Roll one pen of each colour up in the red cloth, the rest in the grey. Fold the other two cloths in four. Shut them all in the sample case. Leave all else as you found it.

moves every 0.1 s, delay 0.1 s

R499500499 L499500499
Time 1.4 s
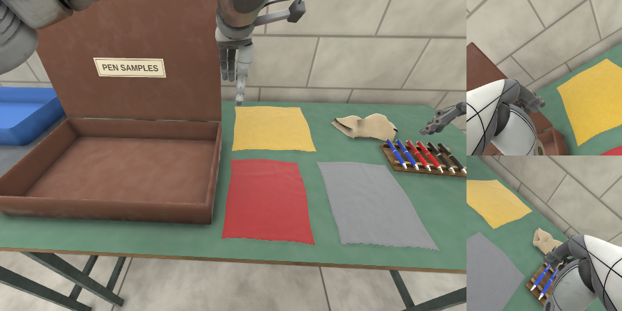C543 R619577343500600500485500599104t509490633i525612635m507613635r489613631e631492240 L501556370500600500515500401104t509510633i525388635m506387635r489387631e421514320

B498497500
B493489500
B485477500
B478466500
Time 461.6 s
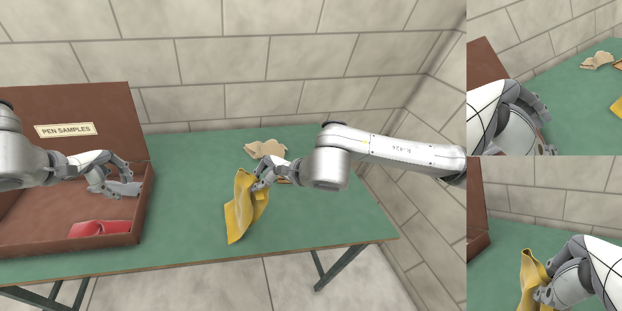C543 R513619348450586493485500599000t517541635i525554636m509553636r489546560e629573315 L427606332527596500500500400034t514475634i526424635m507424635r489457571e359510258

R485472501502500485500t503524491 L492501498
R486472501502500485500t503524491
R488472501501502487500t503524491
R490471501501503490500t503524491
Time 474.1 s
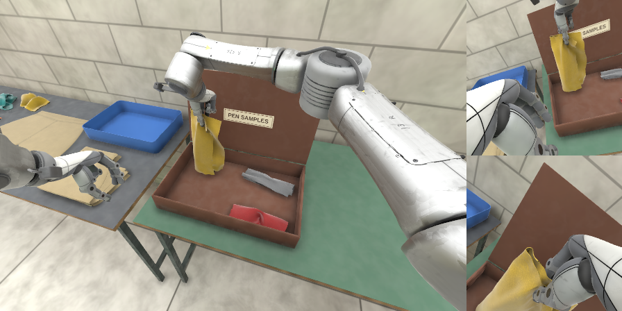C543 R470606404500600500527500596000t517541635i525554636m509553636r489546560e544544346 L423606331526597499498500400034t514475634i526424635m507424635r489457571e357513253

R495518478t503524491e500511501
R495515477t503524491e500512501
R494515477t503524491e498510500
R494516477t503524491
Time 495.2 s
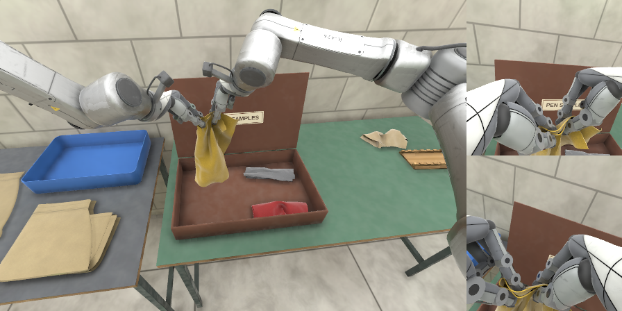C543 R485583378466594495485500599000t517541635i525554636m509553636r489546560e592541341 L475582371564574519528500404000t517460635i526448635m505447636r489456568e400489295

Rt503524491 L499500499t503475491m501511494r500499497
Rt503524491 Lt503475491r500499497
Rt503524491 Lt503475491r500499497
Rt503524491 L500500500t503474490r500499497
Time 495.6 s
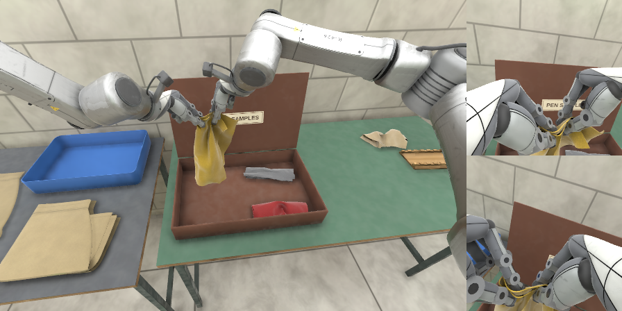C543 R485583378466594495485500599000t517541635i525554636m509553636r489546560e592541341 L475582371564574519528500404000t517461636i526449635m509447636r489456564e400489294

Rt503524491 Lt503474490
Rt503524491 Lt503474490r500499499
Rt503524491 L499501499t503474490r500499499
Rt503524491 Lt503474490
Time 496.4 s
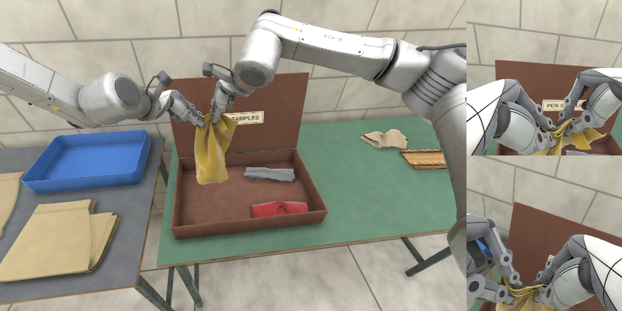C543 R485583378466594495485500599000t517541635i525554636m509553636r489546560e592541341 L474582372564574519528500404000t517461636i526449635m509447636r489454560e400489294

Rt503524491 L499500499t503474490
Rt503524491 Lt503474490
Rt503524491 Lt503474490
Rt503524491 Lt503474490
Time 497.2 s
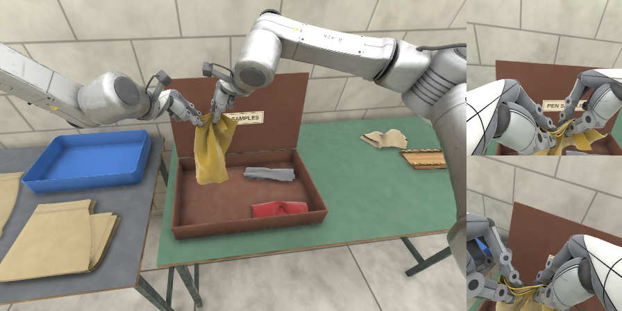C543 R485583378466594495485500599000t517541635i525554636m509553636r489546560e592541341 L474581372564574519528500404000t517461636i526449635m509447636r489454560e400489294

Rt503524491 Lt503474490
Rt503524491 Lt503474490
Rt503524491 Lt503474490
Rt503524491 Lt503474490
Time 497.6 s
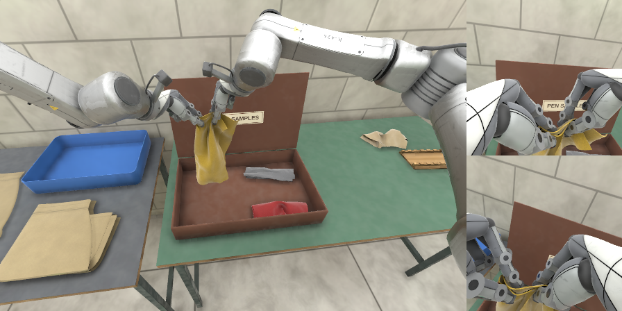C543 R485583378466594495485500599000t517541635i525554636m509553636r489546560e592541341 L474581372564574519528500404000t517461636i526449635m509447636r489454560e400489294

Rt503524491 Lt503474490
Rt503524491 Lt503474490
Rt502519494i498491497m497492496 Lt503474490
Rt502515495i499493497m497493497 Lt503474490
R501500498t501513496i499494498m498494497 Lt503474490
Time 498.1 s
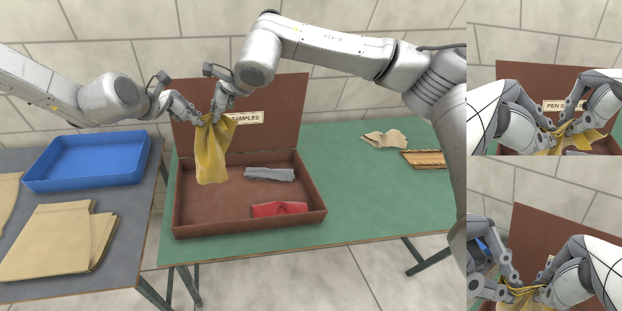C543 R485583378466594495485500599000t517541635i525554636m508553636r489546560e592541341 L474581372564574519528500404000t517461636i526449635m509447636r489454560e400489294

R503500498t501511497i499496499m500495498 Lt503474490
R505500497t501510497m500496498r500500501 Lt503474490
R506500497i499497499r500499503 Lt503474490
R506500497t501509498m499497499 Lt503474490
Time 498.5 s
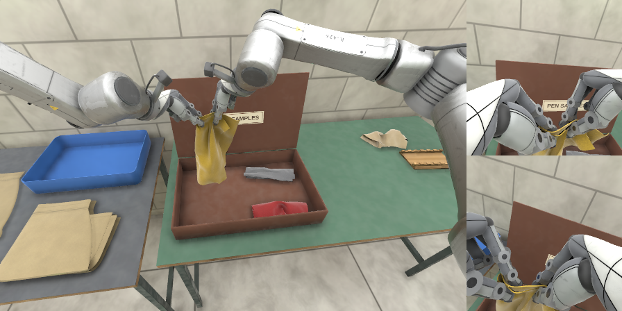C543 R486583378466594495485500599000t517540636i526553635m507553636r489546560e593541340 L474581372564574519528500404000t517461636i526449635m509447636r489454560e400489294

R505499497t501508498r500499503 Lt503474490
R505499497r500499503 Lt503474490
R506500497i499497499r500499503 Lt503474490
R506500497 Lt503474490
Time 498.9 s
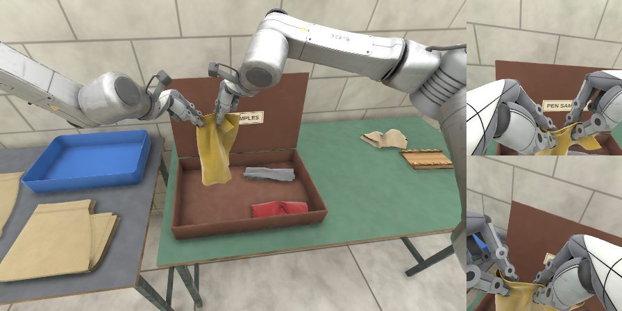C543 R488583377466594495485500599000t517540636i526553635m506553636r489545564e595540339 L474581372564574519528500404000t517461636i526449635m509447636r489454560e400489294

R506499497t501508498m500498499r500500502 Lt503474490
R505499498 Lt503474490
Lt503474490
R502500499i499497499 Lt503474490
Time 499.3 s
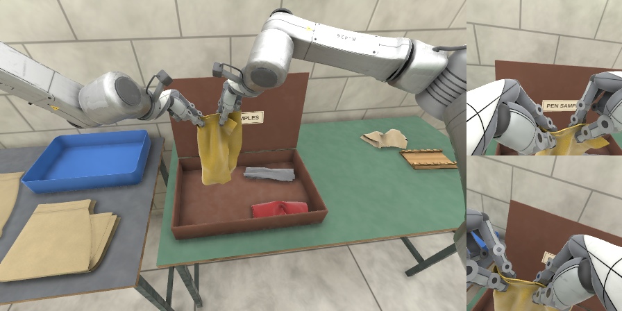C543 R490583376466594495485500599000t517539636i526553636m506553636r489544567e597540339 L475581372564574519528500404000t517461636i526449635m509447637r489454560e400489295

Lt503474490
Rt501507498r500500501 Lt503474490
Lt503474490
Lt503474490
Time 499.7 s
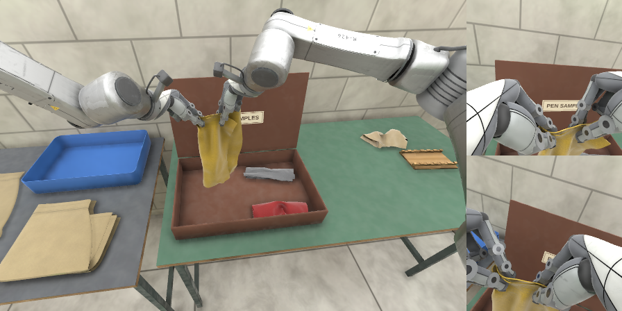C543 R490583376466594495485500599000t517539636i526554636m507553636r489544567e597540338 L475581372564574519528500404000t517461636i526449635m509447637r489454560e400489295

Lt503474490
Lt503474490
Lt503474490
Lt503474490
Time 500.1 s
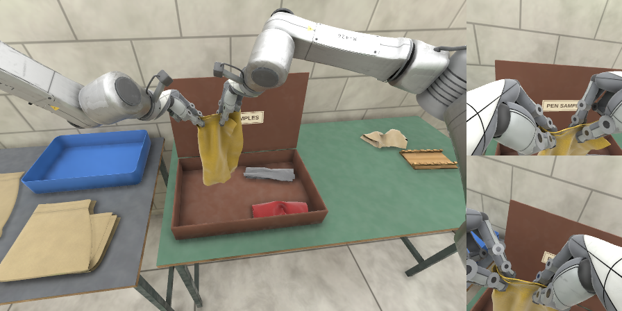C543 R490583376466594495485500599000t517539636i526554636m507553636r489544568e597540338 L475581372564574519528500404000t517461636i526449635m509447637r489454560e400489295

Lt503474490
Lt503474490
Lt503474490
Lt503474490
Lt503474490
Lt503474490
R502501499 Lt503474490
R505501498 Lt503474490
R506500498 Lt503474490
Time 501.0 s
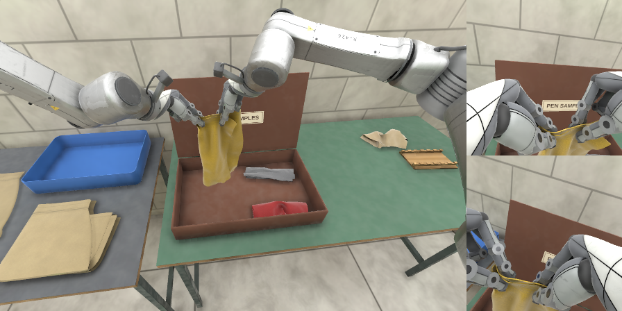C543 R490583376466594495485500599000t517539636i526554636m507553636r489544568e597540338 L475581372564574519528500404000t517461636i526449635m509447637r489454560e400489295

R507500498 Lt503474490
R507500498 Lt503474490
R506500498 Lt503474490
R506500498 Lt503474490
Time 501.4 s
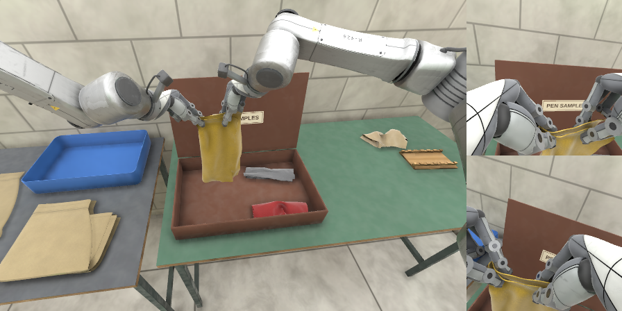C543 R492583376466594495485500599000t517539636i526554636m507553636r489544568e600540337 L475581372564574519528500404000t517461636i526449635m509447637r489454560e400489295

R507501499 Lt503474490
R508501499 Lt503474490
R508500499 Lt503474490
R506500499 Lt503474490
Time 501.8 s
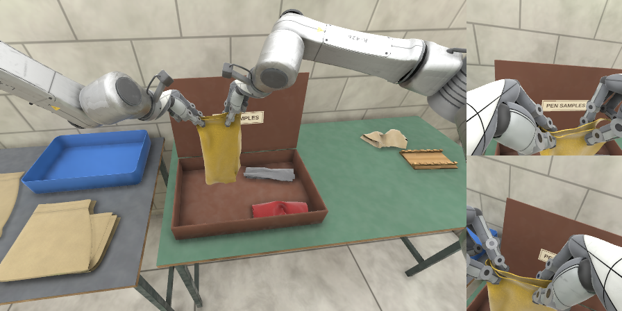C543 R494583376466594495485500599000t517539636i526554636m507554637r489544568e602540336 L475582372564574519528500404000t517461636i526449635m509447637r489454560e400489295

R504501499 Lt503474490
Lt503474490
Lt503474490
Lt503474490
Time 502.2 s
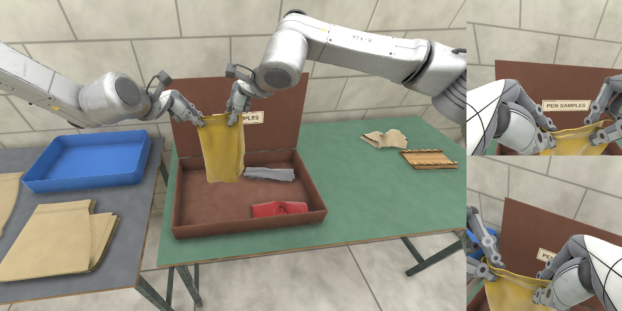C543 R496583376466594495485500599000t517539636i526554636m507554637r489544568e603540336 L475582372564574519528500404000t517461636i526449635m509447637r489454560e400489295

Lt503474490
Lt503474490
Lt503474490
Lt503474490
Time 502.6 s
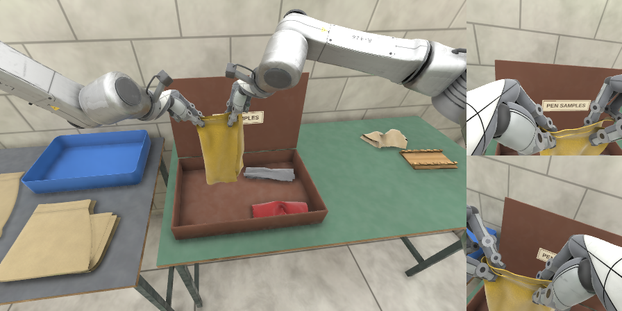C543 R496583375466594495485500599000t517539636i526554636m507554637r489544568e603540336 L475582372564574519528500404000t517461636i526449635m509447637r489454560e400489295

Lt503474490
Lt503474490
Lt503474490
Lt503474490
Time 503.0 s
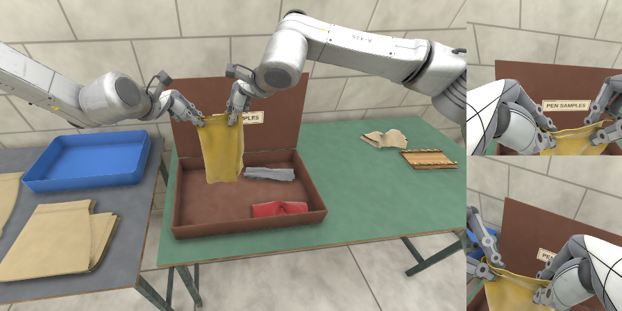C543 R496583375466594495485500599000t517539636i526554636m507554637r489544568e603540336 L475582372564574519528500404000t517461636i526449635m509447637r489454560e400489295

Lt503474490
Lt503474490
Lt503474490
Lt503474490
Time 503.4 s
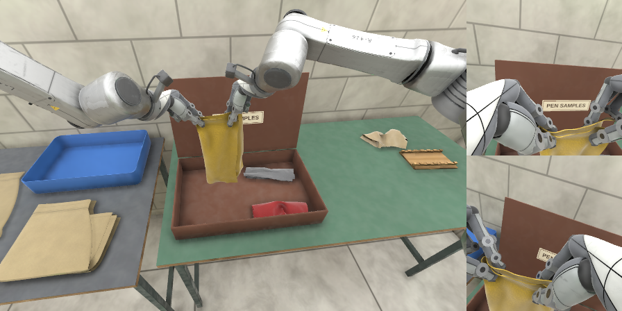C543 R496583375466594495485500599000t517539636i526554636m507554637r489544568e603540336 L475582372564574519528500404000t517461636i526449635m509447637r489454560e400489295

Lt503474490
Lt503474490
Lt503474490
Lt503474490
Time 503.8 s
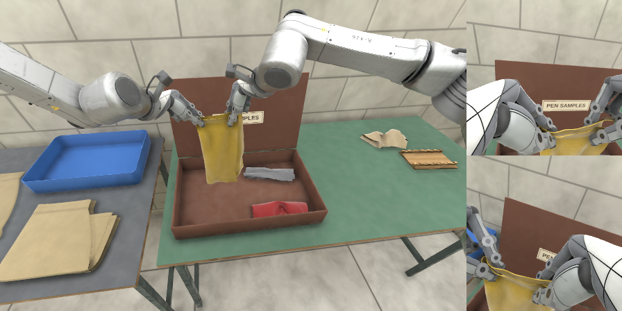C543 R496583375466594495485500599000t517539636i526554636m507554637r489544568e603540336 L475582372564574519528500404000t517461636i526449635m509447637r489454560e400489295

Lt503474490
Lt503474490
Lt503474490
Lt503474490
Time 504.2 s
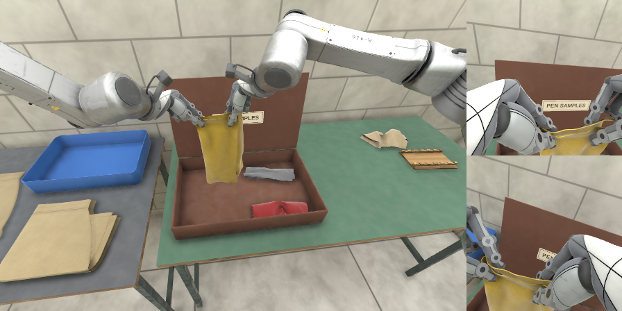C543 R496583375466594495485500599000t517539636i526554636m507554637r489544568e603540336 L475582372564574519528500404000t517461636i526449635m509447637r489454560e400489295

Lt503474490
Lt503474490
R501502501t501511497i499495498m500495497 L498502501t503474490
R500507505t502518494i498492497m499492495r500500499 L498506505t503474490
R499512509t503525491i496488495m499488493r500500497 L497512509500501501500t503474490
R498517514t503525490 L496516514500502501500t503474490
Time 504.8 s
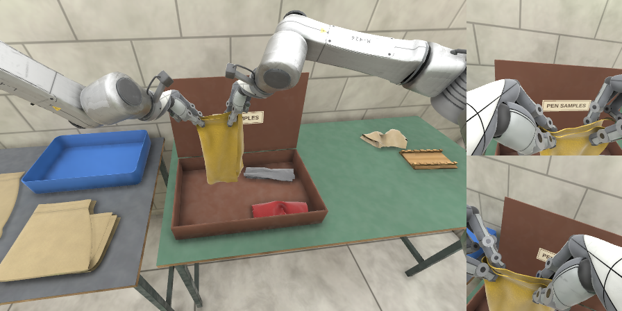C543 R496584377466594495485500599000t517540635i527554636m507554636r489544568e602541336 L474582373564574519528500404000t517461636i526449635m509447637r489454560e400490296

R497519516t503525490r500500497 L495519516500502501500t503474490
R497519516t503525491r500501497 L495519516500502501500t503474490
R497519515t503525491 L495519516500501502500t503474490
R497519515t503525491r500501497 L496519516500501502500t503474490
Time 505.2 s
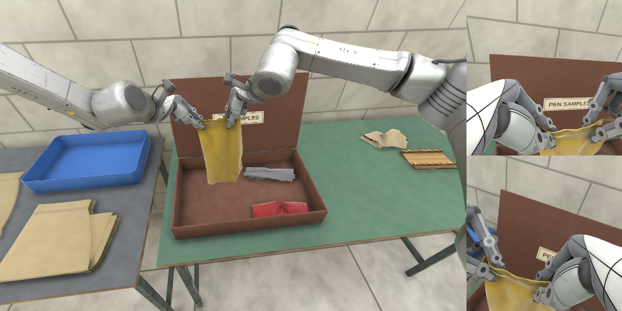C543 R494591383466594495485500599000t517540635i526553636m509554636r489545564e600545338 L473590379564575517526500403000t517461636i526449635m509447637r489454560e398498301

R498520515t503524490 L496520515500502501500t503474490
R498522514t503524490r500501498 L496522514500502502500t503474490
R499524510t503524490 L497523511500502502500t503474490
R500524504t503525491 L498523506499503503500t503474490
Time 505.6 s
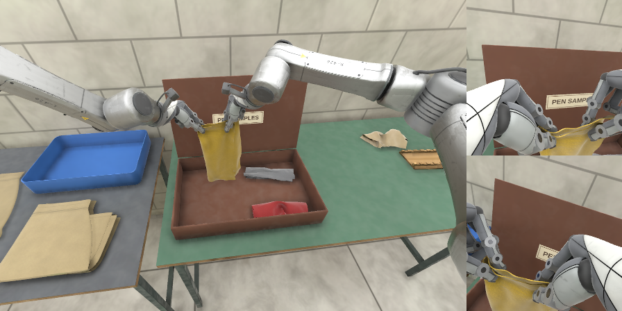C543 R493599389466594495485500599000t517541635i526553636m509554636r489546561e597550339 L472598386562577515523500403000t517461636i526449635m509447637r489454560e398506306

R501522496t503525491 L499522498t503474490
R502517486t503525491 L500518488t503474490
R503513479t503524491 L501514479t503474490
R504510475t503524490 L502510475t503474490
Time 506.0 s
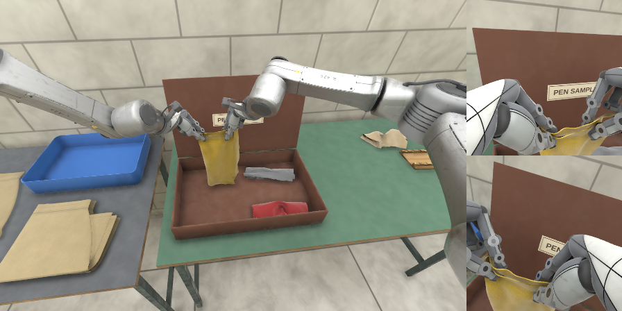C543 R492608388466594495485500599000t517541635i526554636m509555637r489546560e597555339 L472607386561578512520500402000t517461636i526449635m509447637r489454560e398512309

R504510475t503524490 L502509475t503474490
R504510475t503524490 L502510475t503474490
R504510475t503525491 L502510475t503474490
R504510475t503525491 L502510475t503474490
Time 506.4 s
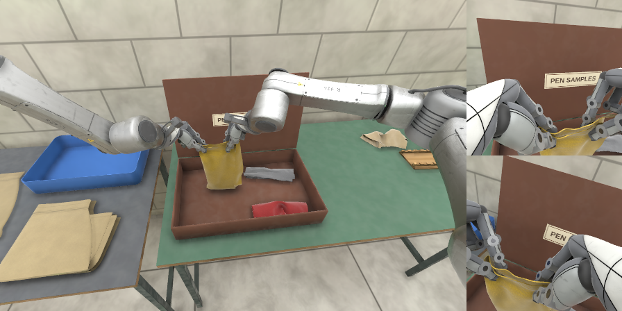C543 R494612379466594495485500599000t517540635i526553635m509554636r489546560e600557338 L473611376561578513520500402000t517461636i526449635m509447637r489454560e399511310

R503510475t503525491 L502510475t503474490
R503512476t503524491 L502512476t503474490
R503514477499499500500t503524490 L501514477t503474490
R503516479498499500500t503524490 L501516479499500500500t503474490
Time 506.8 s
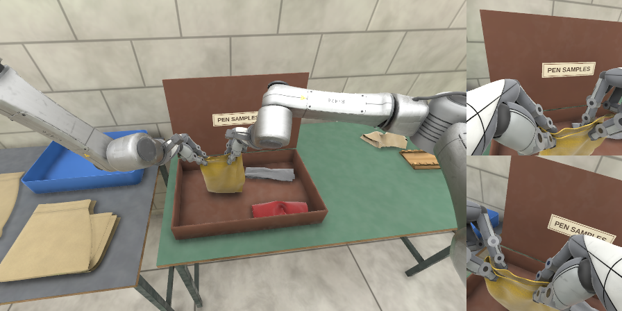C543 R495616369466594496485499599000t517541635i526554636m509555636r489546560e603559336 L475615366561578513521500402000t517461636i526449635m509447637r489454560e400511310

R503517480498500499500t503524491 L502517479498501500500t503474490
R503517480498500499500t503525491 L502518480498501500500t503474490
R503517480t503525491 L501518480498500500500t503474490
R503518481498500500500t503525491 L501518480498500500500t503474490
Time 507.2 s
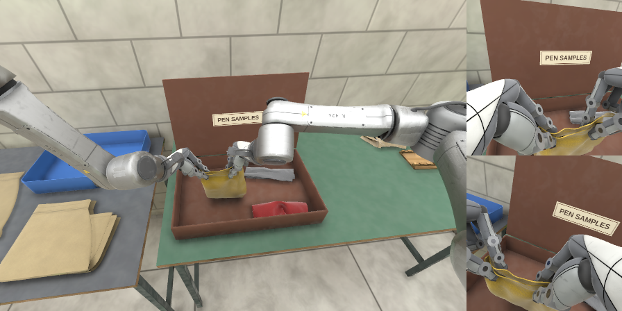C543 R497623361466594493485502599000t517541635i526553635m509554636r489546560e604563335 L476622358561579511520498402000t517461636i526449635m509447637r489454560e401515313

R503519481497500499500t503524490 L501519480498500500500t503474490
R502519481497500499500t503524490 L501519481498500500500t503474490
R502519482497500499500t503524490 L501519482497500500500t503474490e498518505
R503519482497500500500t503525491 L501519482497500500500t503474490
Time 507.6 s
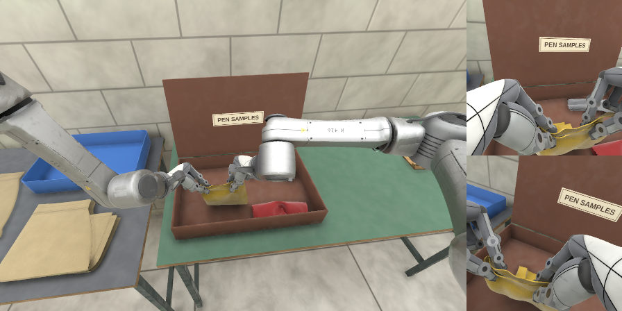C543 R498630353467594490485505599000t517541635i526553635m509554636r489546560e605568334 L477630350561579509520495402000t517461636i526449635m509447637r489454560e403520316

R503518482497500500500t503525491 L501518482497500499500t503474490
R503516485t503525491 L501516484t503474490
R502513488498500499500t503524491 L501513487498500500500t503474490
R501510491t503524490 L500511490t503474490e497511502
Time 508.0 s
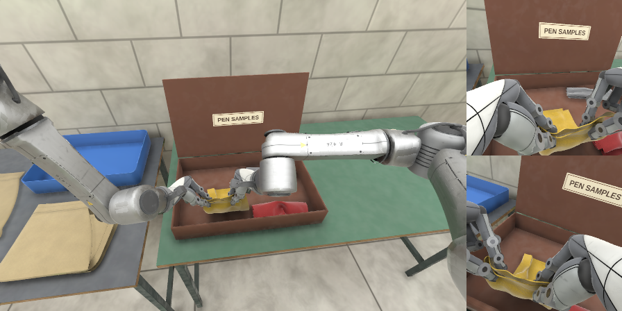C543 R499637346467593487485509599000t517541635i526554636m509555636r489546560e605573333 L478637343562578506520492402000t517461636i526449635m509447637r489454560e402528318

R501506493t503524490 L499507493499500500500t503474490e495509500
Rt503524491 Lt503474490e498503500
Rt503525491 Lt503474490
R501501500t503525491 Lt503474490
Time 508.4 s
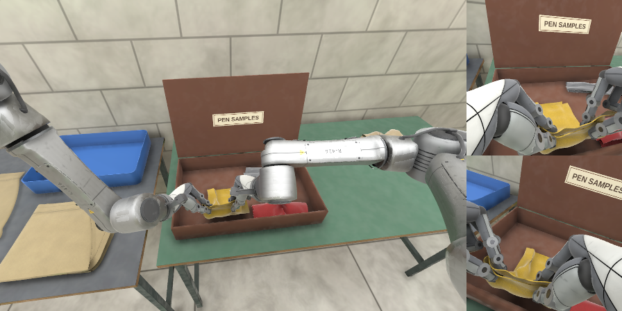C543 R499640343468593486485510598000t517540635i526553635m509554636r489546560e605575332 L478640340562578505520490403000t517461636i526449635m509447637r489454560e402531318

Rt503525491 Lt503474490
R501502502499500500500t503524490 L499502502499500500500t503474490
R500503507497500500500t503524490 L499503507497500501500t503474490
R500504513496500499500t503524490 L499504513496501501500t503474490
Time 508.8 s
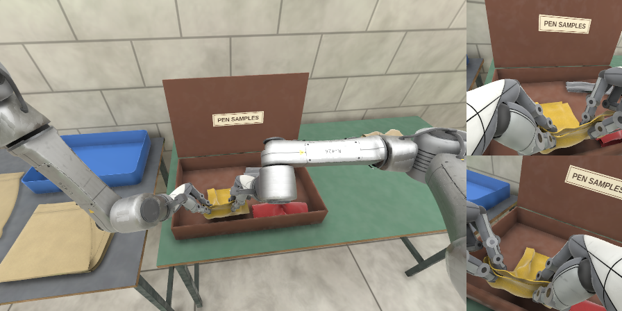C543 R499641344467593485485510598000t517541635i526554636m509555637r489546560e605575332 L478640341562578504520489403000t517461636i526449635m509447637r489454560e402531318

R501506518495499499500t503525491 L499505518495501501500t503474490
R500508521494499500500t503525491 L498507521494500501500t503474490
R500509522494500500500t503525491 L499509521494500501500t503474490
R500510521495500499500t503524491 L499510521494501501500t503474490
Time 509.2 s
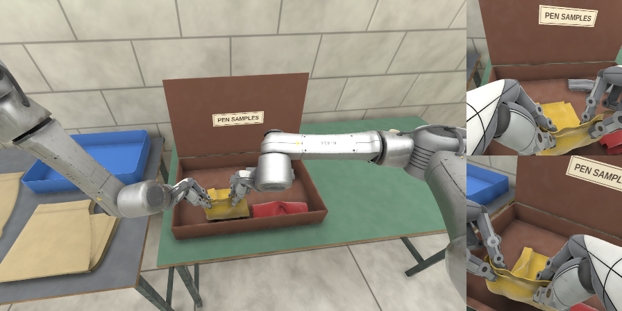C543 R499643351469592478485518597000t517541635i526554636m509554636r489546560e604574333 L478642348562579498520483404000t517461636i526449635m509447637r489454560e403530318

R500511520496500499500t503524490 L498511520495502501500t503474490
R500512519496500500500t503524490 L498512519495502501500t503474490
R500513519496500500500t503524490 L498513519496502501500t503474490
R500514519496500499500t503525491 L498514519496501502500t503474490
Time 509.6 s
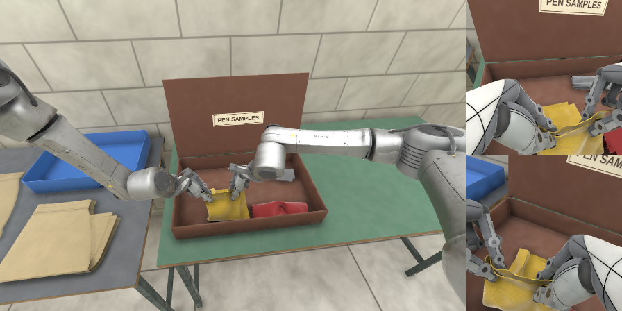C543 R498647359470591471485525596000t517541635i526553635m509554636r489546560e601574334 L478647356561579490518475405000t517461636i526449635m509447637r489454560e403533319

R500515518496501499500t503525491 L498514518496501501500t503474490
R500515517496500500500t503525491 L498515517495502501500t503474490
R500516517496500500500t503524491 L498516517495502501500t503474490
R500517517496500500500t503524490 L499517516496501501500t503474490
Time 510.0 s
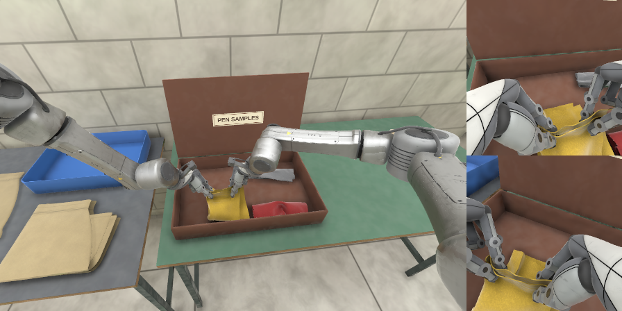C543 R498653366471589466485531594000t517541635i526554636m509555636r489546560e597577336 L477653363560578484516469406000t517461636i526449635m509447637r489454560e403540320

R500517516496500499500t503524490 L498517515496501501500t503474490
R500516515496500499500t503524491 L498516514496501501500t503474490
R500514513497500500500t503525491 L498514512497501501500t503474490
R501512510498501500500t503525491 L499512510497501501500t503474490
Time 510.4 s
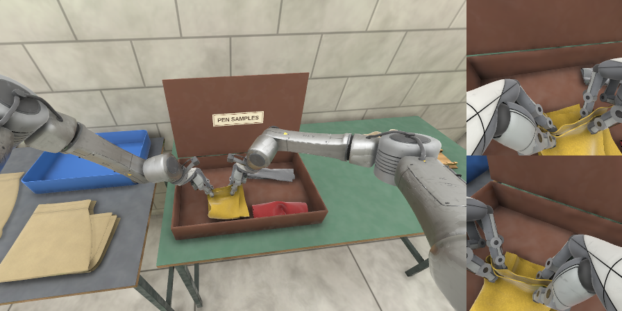C543 R497660373472587460486538591000t517541635i526553636m509554636r489546560e592582336 L477660370559578477514462408000t517461636i526449635m509447637r489454560e404548321

R501509507498501500500t503524491 L499509508t503474490e502516501
R501506505t503524490e496505500 L499506505499500501500t503474490e499513500
Rt503524490e496500501 Lt503474490e499507499
Rt503524490 L498500500t503474490
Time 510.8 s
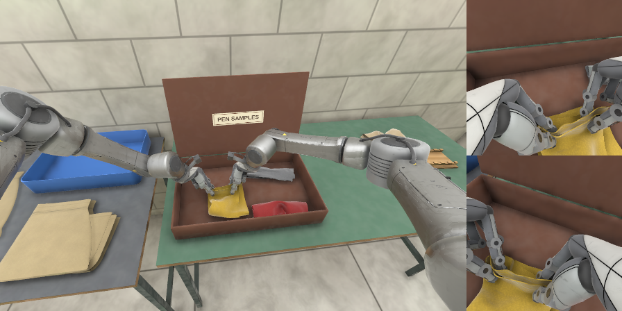C543 R497664376471586457486541590000t517541635i526554636m509555637r489546560e589584336 L477663373558577474513460410000t517461636i526449635m509447637r489454560e405554322

Rt503524491 Lt503474490
Rt503525491 Lt503474490
Rt502522492i497491496m497490494 Lt503477491i497507497m497510494r500500501
R501500501502500500500t500509496i499503500m498502497r500498504 L499500501502500500500t501490496i499496501m498499497r500501504
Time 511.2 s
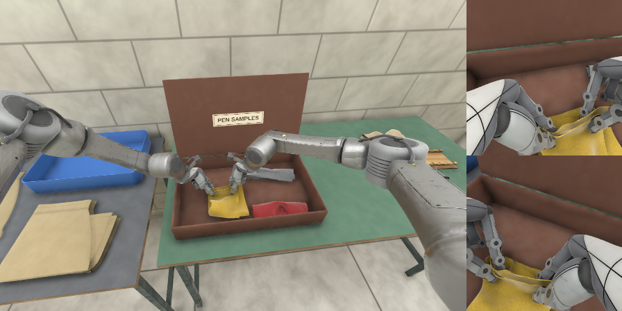C543 R497664376471586457486541590000t517541635i526553636m509554636r489546560e589584337 L477664373558577474514460410000t517461636i526449635m509447637r489454560e405555322

R501499502503500500500t498492499i500515501m499514500r500499507 L498499502503500501500t499507499i500482502m500484499r500502508
R500498502503500500500t497484499i501519500m499515499r500498509 L498499502503500501500t498514499i500481500m500479499r500501507
R500499502504500500500t497481500i499517500m499518500r500498507 L499499502503500501500t497517499i500479498m499480500r500501506
R499499502504500500500t498489500i499510499m499511500r500499504 L500499502503500500500t498510500i500487499m498490500r500501504
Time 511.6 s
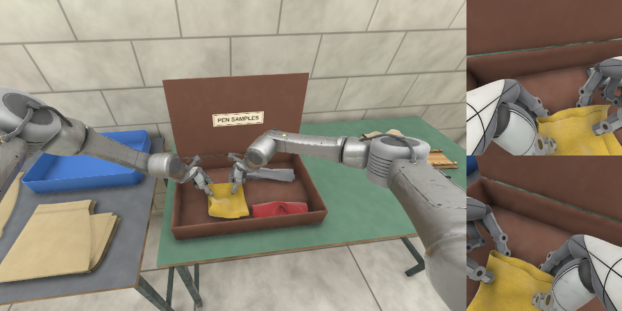C543 R497664377471587460486537592021t515531634i527570636m508568635r489544569e589584337 L476663374557579477514463408021t515469634i526433636m508429635r489455568e405554322

R499499502503500501500t499497500 L500499502504500500500i500494500m499497500
R499499502503500501500m500501500 L500499502504500500500
R500499501503500500500 L500499501503500501500t500499500
R500499501503500500500 L500499501503500501500
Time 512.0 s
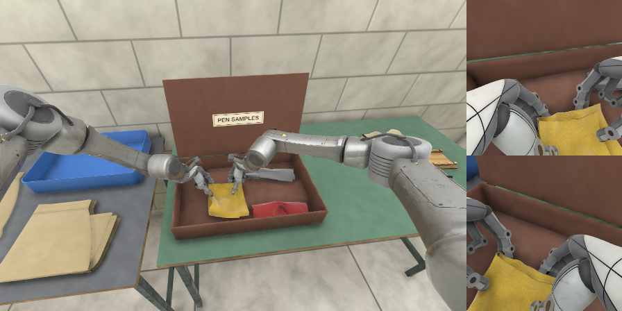C543 R497664379470589465486533593035t514525634i525576635m507576635r489544571e590583337 L476663376557580481514468406036t514476634i526424635m507423635r489457571e406553322

R500499502503500501500 L500499502503500500500
R500500502504500501500 L499499502503500500500
R499500504504500500500 L499499504503500500500
R499500507503500500500 L499499507503500501500
